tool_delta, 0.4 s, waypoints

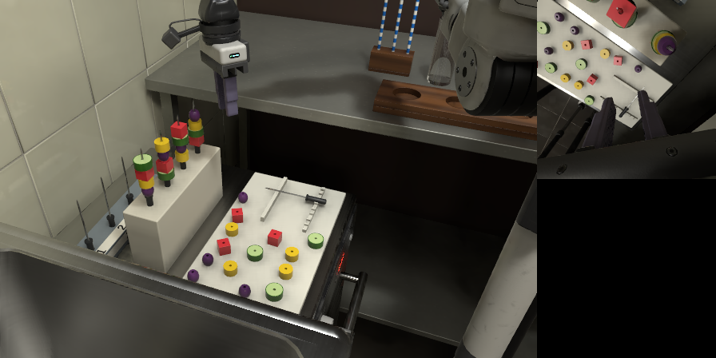R -69 412 787, 6 99 -9, -44 11 89, 28. Base. Camera 664, 1 59 81, 100 -1 0

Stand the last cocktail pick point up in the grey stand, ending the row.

R439484570510464535500 B500500500
